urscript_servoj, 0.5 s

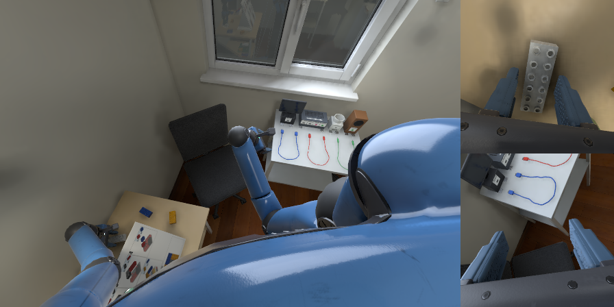R joints -4 4 117 135 104 82, 477 -344 354, 19 -68 -71, -96 1 -27, 80. L joints 39 19 48 2 -70 41, 415 474 29, -2 -5 -100, -99 17 1, 48. Torso joints 835. Base. Camera 95 -26 987, 50 -20 -84, -37 -93 0
servoj([-0.0640, 0.0743, 2.0411, 2.3529, 1.8120, 1.4268]) # right
rq_move(37) # right
servoj([0.6731, 0.3366, 0.8369, 0.0335, -1.2184, 0.7167]) # left
rq_move(124) # left
set_torso([0.835])
set_base([0.000, 0.000, 0.0000])

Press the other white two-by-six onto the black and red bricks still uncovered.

servoj([-0.0643, 0.0748, 2.0403, 2.3526, 1.8121, 1.4271]) # right
servoj([0.6731, 0.3624, 0.7623, 0.0341, -1.1695, 0.7154]) # left
rq_move(233) # left
